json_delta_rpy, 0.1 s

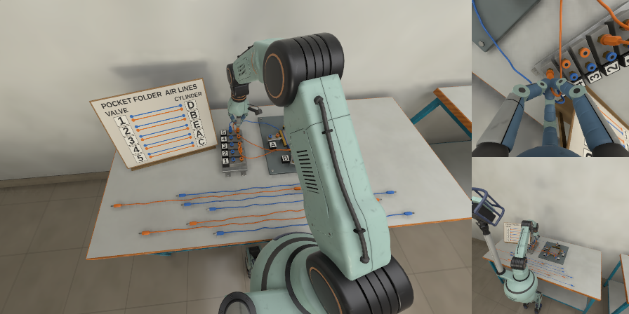R 583 146 910, 0 1 -100, -44 90 1, 0, tips 0 -7 148, 6 3 148, -9 4 148. Base. Head -5 60. Camera 35 204 1551, 50 -4 -87, -9 -100 0

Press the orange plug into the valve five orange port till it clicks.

{"arm": {"position": {"x": 0.1, "y": -0.1, "z": -0.5}, "grip": 0.25, "thumb": {"thumb_x": 0.0, "thumb_y": 5.5, "thumb_z": -4.9}, "index": {"index_x": -6.1, "index_y": -3.5, "index_z": -8.0}, "middle": {"middle_x": 6.4, "middle_y": -3.3, "middle_z": -7.8}}}
